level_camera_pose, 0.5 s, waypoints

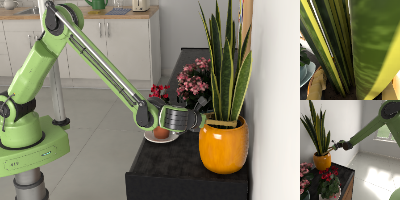R 256 654 1339, 74 32 58, 62 0 -79, 94. Camera 871, -2 39 92, 100 4 0
R564664585574532558562500421094

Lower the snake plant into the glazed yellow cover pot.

R562663583574532558562500421096
